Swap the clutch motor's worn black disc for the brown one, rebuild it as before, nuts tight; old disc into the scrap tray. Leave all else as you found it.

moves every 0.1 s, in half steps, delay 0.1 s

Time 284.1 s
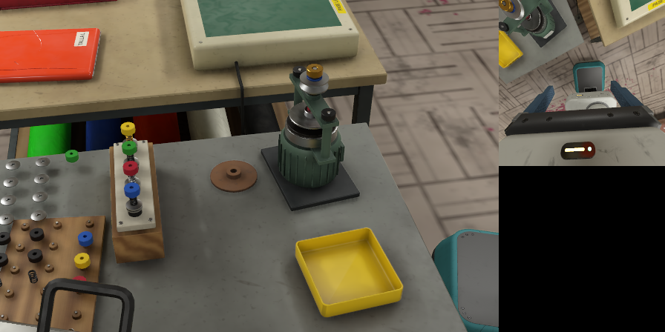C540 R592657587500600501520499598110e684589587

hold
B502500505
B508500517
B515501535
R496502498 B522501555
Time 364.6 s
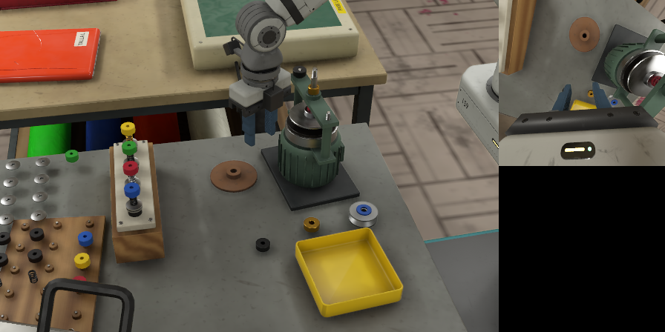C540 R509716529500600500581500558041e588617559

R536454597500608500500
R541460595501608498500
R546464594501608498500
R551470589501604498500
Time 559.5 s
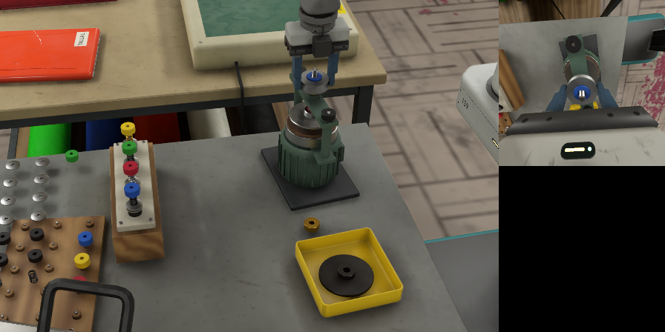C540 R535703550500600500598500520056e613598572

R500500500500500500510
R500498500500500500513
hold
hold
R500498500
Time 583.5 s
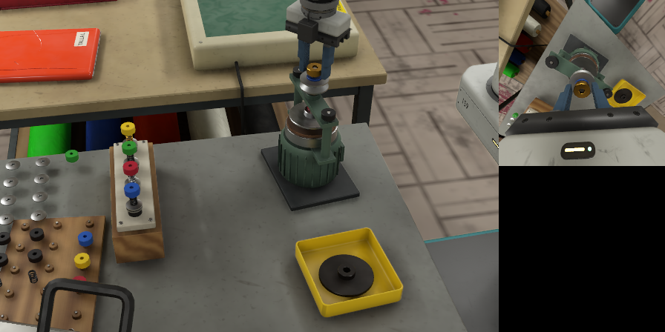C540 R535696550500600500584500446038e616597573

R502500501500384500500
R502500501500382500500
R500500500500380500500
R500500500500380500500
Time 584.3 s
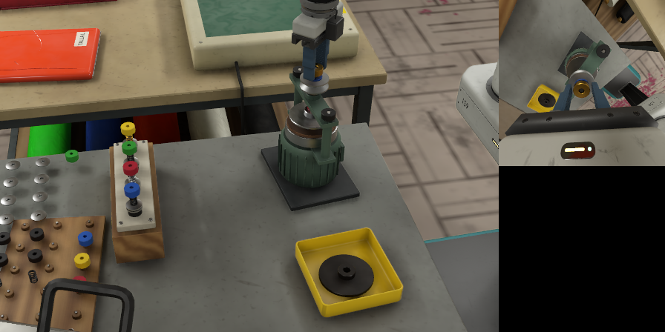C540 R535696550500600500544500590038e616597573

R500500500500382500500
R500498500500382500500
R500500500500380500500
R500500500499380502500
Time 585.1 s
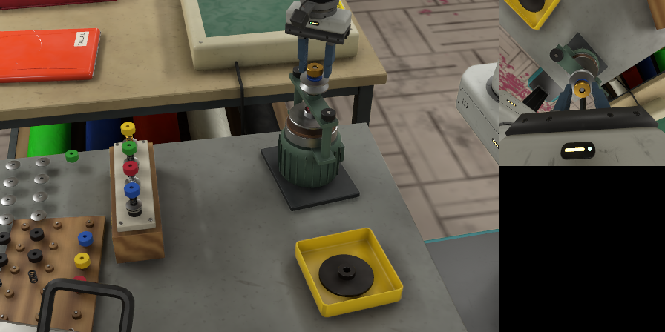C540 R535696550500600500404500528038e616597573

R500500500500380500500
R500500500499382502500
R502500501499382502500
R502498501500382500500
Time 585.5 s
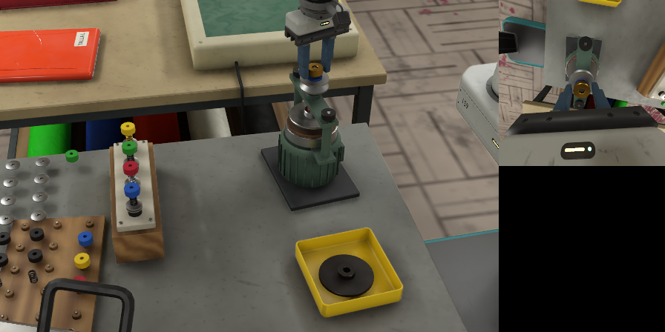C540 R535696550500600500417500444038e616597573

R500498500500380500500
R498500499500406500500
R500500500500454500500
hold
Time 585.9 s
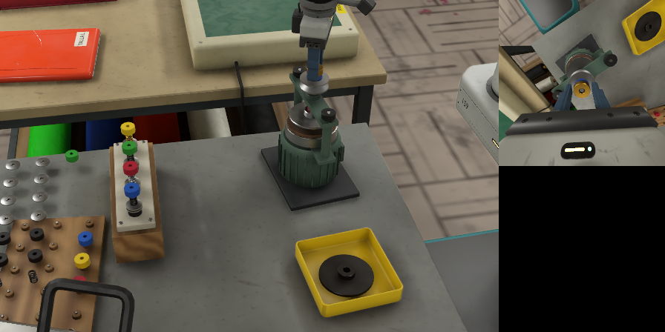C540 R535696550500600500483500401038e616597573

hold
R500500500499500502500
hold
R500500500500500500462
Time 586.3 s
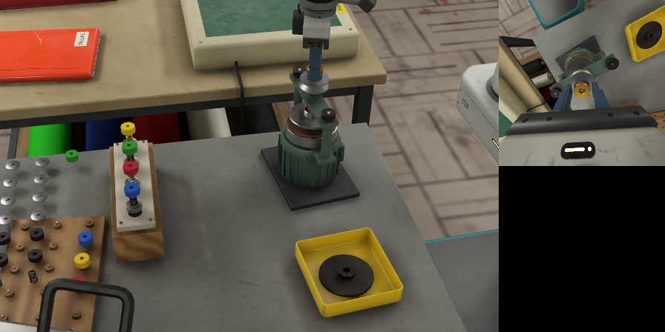C540 R535696550500600500488500401038e616597573

hold
R500500500
hold
R500498500500526500500
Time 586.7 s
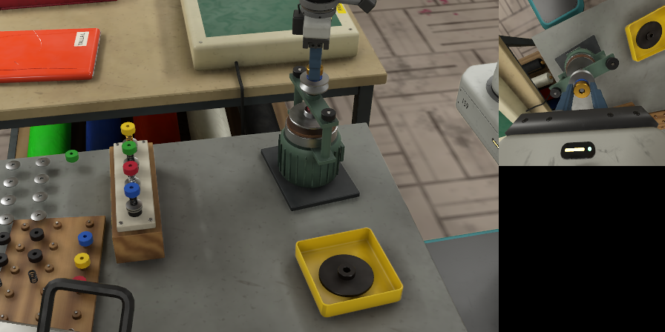C540 R535696550500600500488500401032e616597573

R500498500500572500500
R500500500500606500500
R500500500500618500500
R500500500500620500500
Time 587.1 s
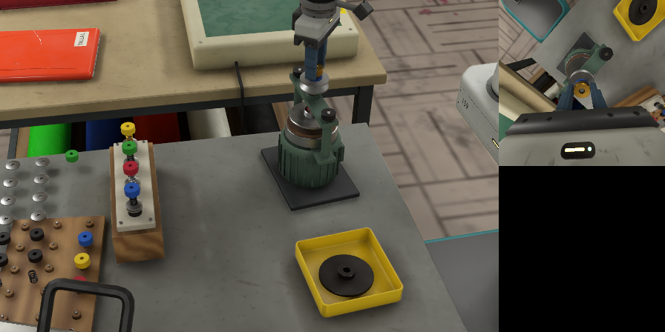C540 R535696550500600500446500416031e616597573

R500500500501618498500
R500500500501618498500
R500500500500620500500
R500500500498620499500
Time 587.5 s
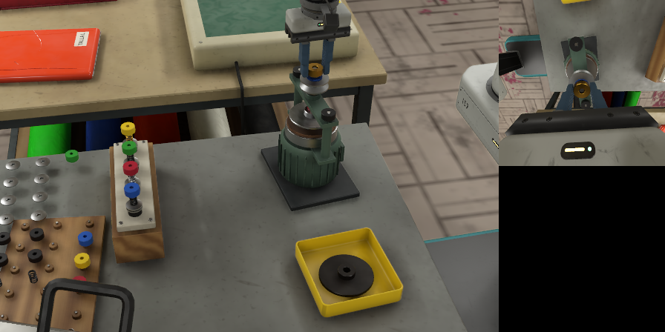C540 R535696550500600500401500487031e616597573

R500500500498618499500
R500500500498618499500
R500500500499620497500
R500498500499620497500
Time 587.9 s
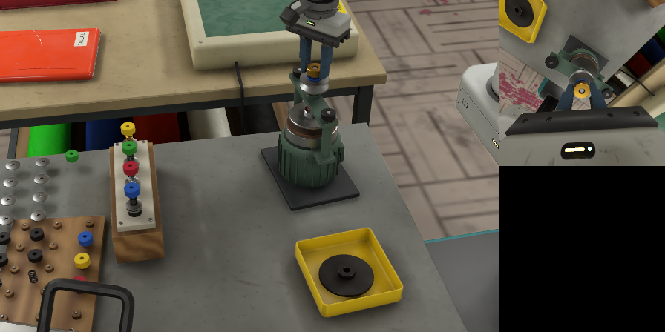C540 R535696550499600500426499567031e616597573

R500498500498620499500
R500498500498620499500
R500498500498618499500
R500498500500618500500
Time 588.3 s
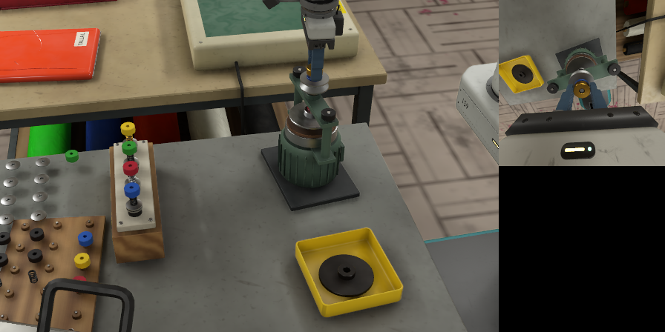C540 R535696550500600500505500600031e616597573

R500498500500620500500
R500498500498620499500
R500498500500618500500
R500498500500618500500
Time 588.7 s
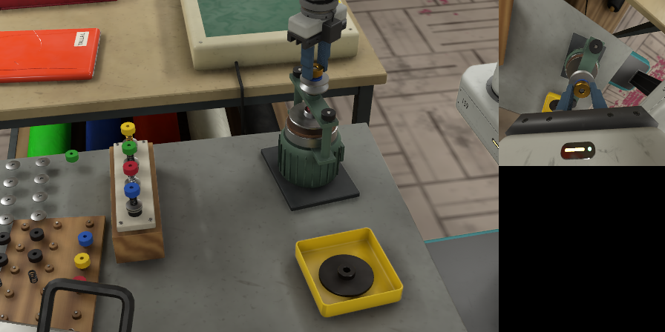C540 R535696550500600500579500561031e616597573

R500498500500620500500
R500498500500620500500
R500498500500618500500
R500498500500592500510
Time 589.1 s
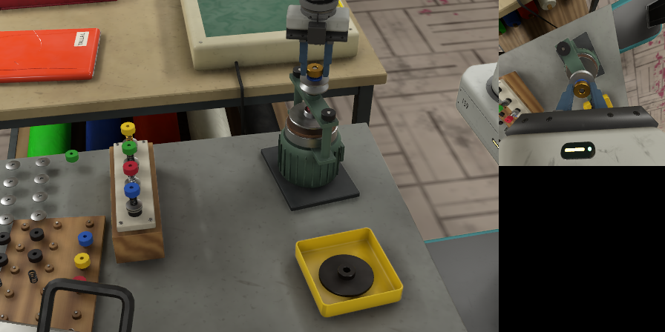C540 R535696550500600500598500478031e616597573

R500498500500548500507
hold
hold
R502500501500472500500
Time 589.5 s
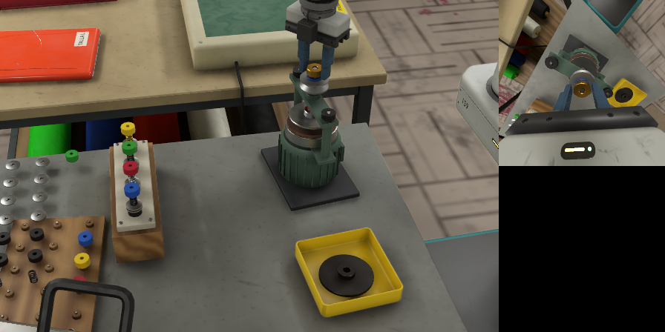C540 R535696550500600500580500440038e616597573

R502500501500426500500
R500500500500394500500
R500500500500384500500
R500500500500382500500
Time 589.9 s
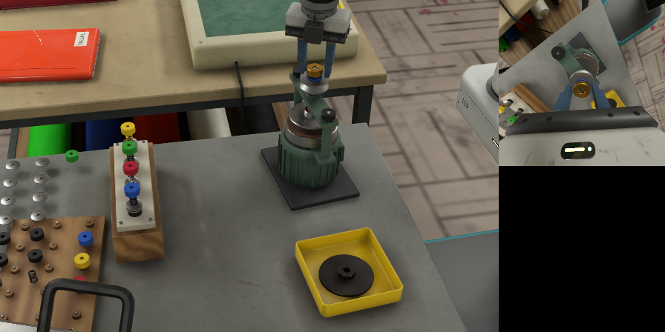C540 R535696550500600500598500481038e616597573

R500500500500380500500
R500500500500380500500
R500500500500382500500
R502500501500382500500
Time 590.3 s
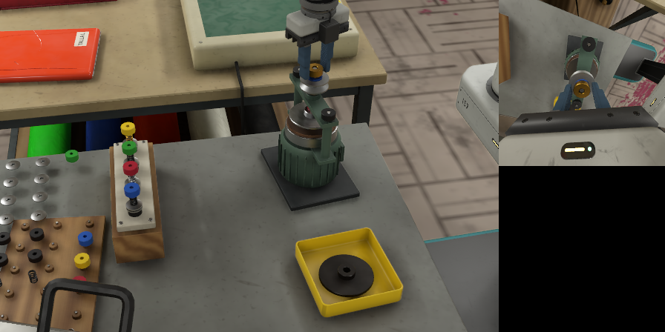C540 R535696550500600500578500563038e616597573

R502500501500380500500
R500500500500380500500
R500500500500382500500
R500500500500382500500
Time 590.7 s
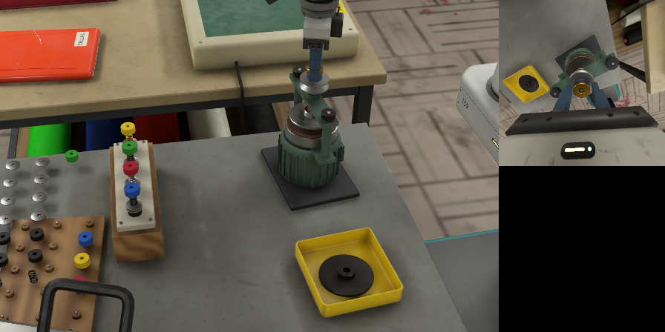C540 R535696550500600500502500600038e616597573

R500498500499380502500
R500498500499380502500
R500500500500382500500
R500500500500382500500
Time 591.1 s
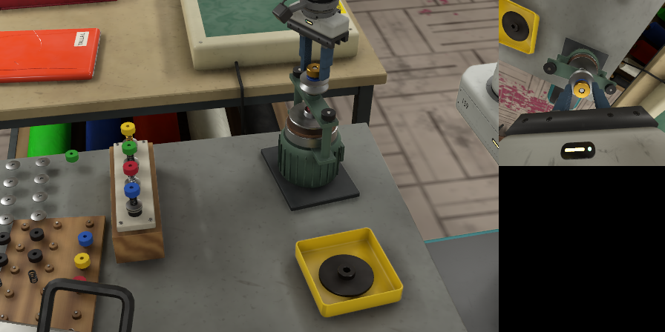C540 R535696550499600500424500566038e616597573

R500500500500382500500
R502500501500380500500
R500500500500380500500
R500500500499382502500
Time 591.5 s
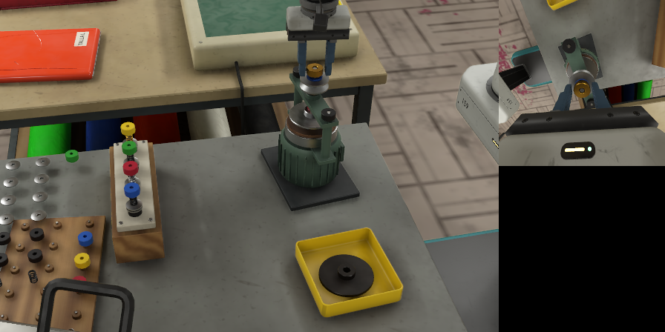C540 R535696550500600500401500485038e616597573

R500498500499382502500
R500498500499380502500
R500500500500380500500
R500500500502408501462
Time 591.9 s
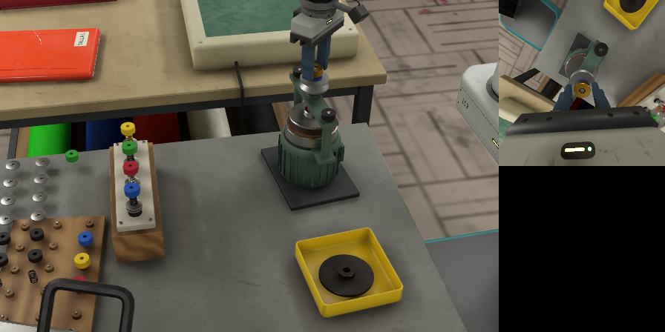C540 R535696550500600500448500414038e616597573

R500500500500454500500
hold
hold
hold
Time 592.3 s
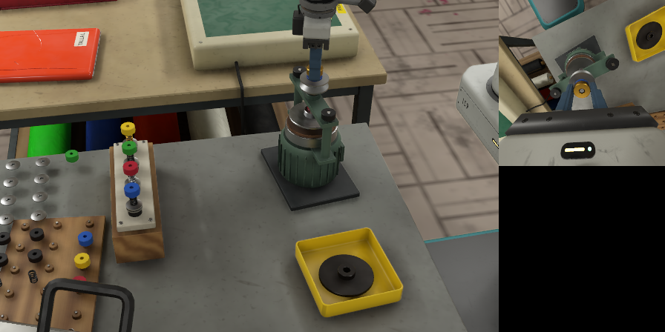C540 R535696550500600500488500401031e616597573

hold
R500500500500526500500
R500500500500572500500
R500500500500606500500
R500500500500618500500
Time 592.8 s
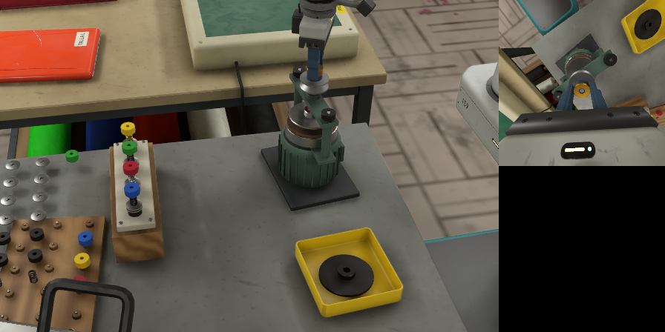C540 R535696550500600500465500406031e616597573

R500500500500620500500
R500500500500620500500
R500500500500620500500
R500500500501620498500
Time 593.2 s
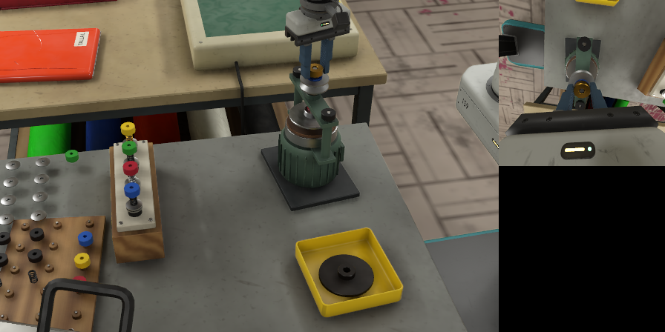C540 R535696550500600500406500466031e616597573

R502500501501618498500
R502500501500618500500
R502500501501620498500
R502500501499620497500
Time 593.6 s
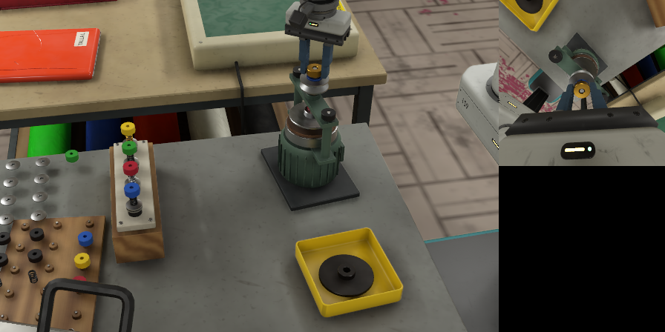C540 R535696550499600500414499550031e616597573

R502500501498620499500
R502500501498620499500
R502500501498620499500
R502500501498620499500
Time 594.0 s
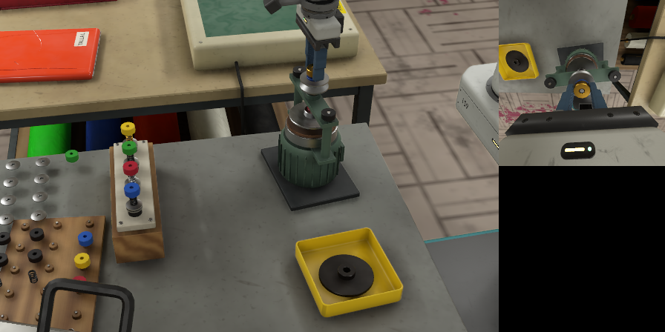C540 R535697550499600500484500599031e616597573

R502500501498620499500
R502500501498618499500
R502500501498618499500
R502498501498620499500
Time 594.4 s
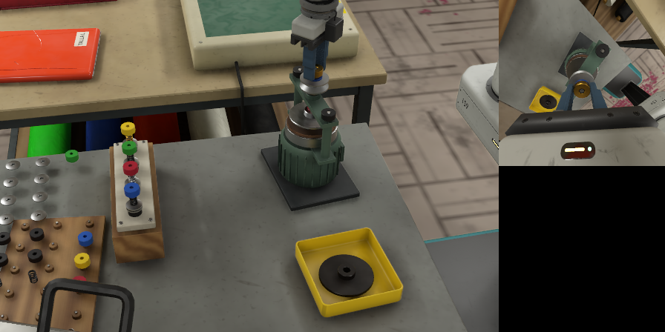C540 R535697550500600501565500576031e616597573

R500498500498620499500
R500498500500620500500
R500498500500610500500
R500498500500594500500
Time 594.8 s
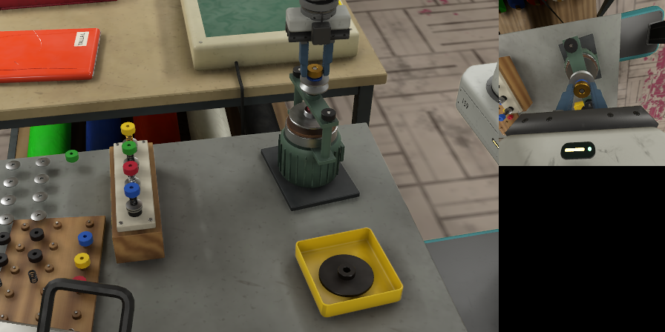C540 R535697550500600500600500500032e616597573

R500500500500574500500
R500500500500558500500
R500500500500538500500
R500500500500518500500
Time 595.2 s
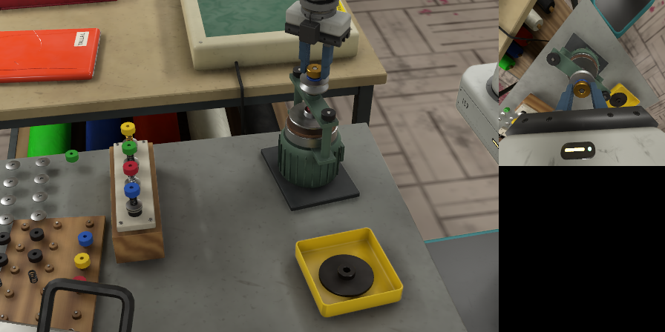C540 R535697550500600500585500447032e616597573

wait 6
R500502500
hold
hold
R500500500500502500510
R500498500500502500513
hold
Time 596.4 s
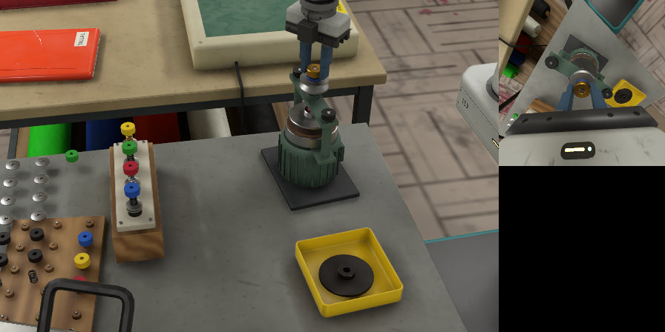C540 R535697550500600500581500441031e616597573

hold
hold
R500498500500500500526
R500490500
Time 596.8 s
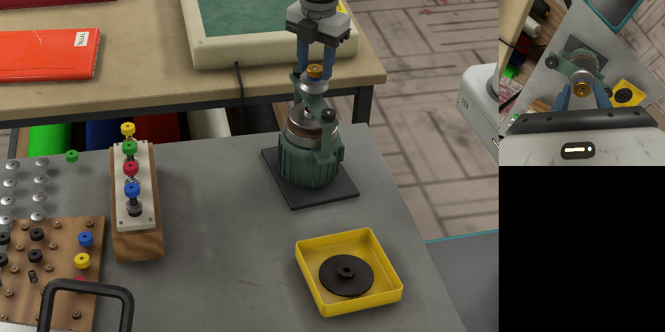C540 R535696550500600500580500440044e616597573

R500478500
R502454501
R502432501
R502422501
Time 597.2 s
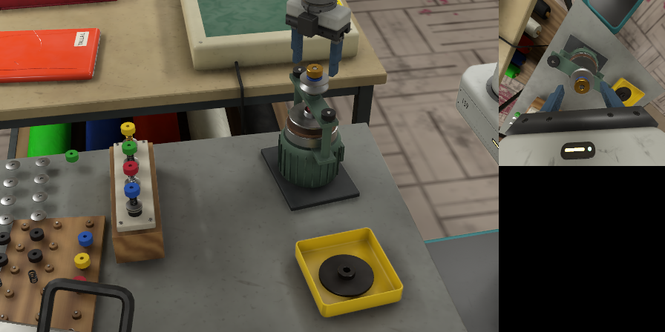C540 R535691550500600500580500440070e618596573

R500424500
R500444500
R500464500
R500484500
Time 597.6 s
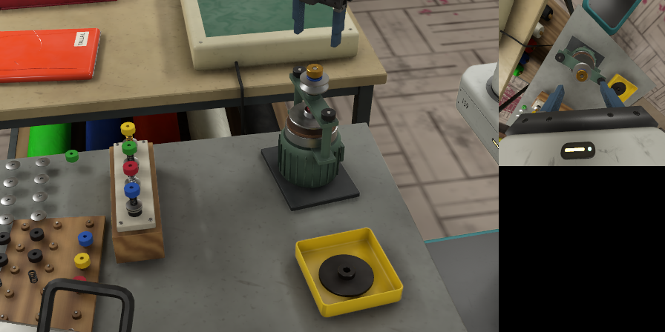C540 R535676550500600500580500440070e622595575

hold
hold
hold
hold
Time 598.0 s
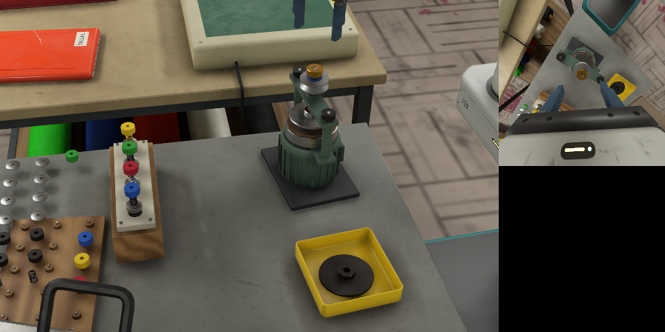C540 R535674550500600500580500440070e623594575

hold
hold
hold
hold
